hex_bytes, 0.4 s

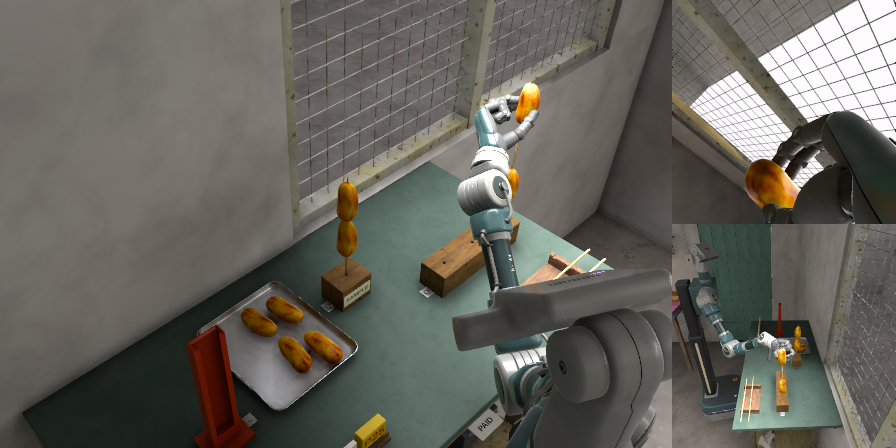R 352 735 1142, 79 -29 54, -57 -2 82, 29, tips 14 24 125, 24 69 125, 6 67 125, -10 43 56, -22 41 51. Base. Camera 1930, 0 67 74, 100 0 0

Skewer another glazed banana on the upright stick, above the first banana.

9628057748017EE803D95800800800800800800800800800800800800800800800800800800
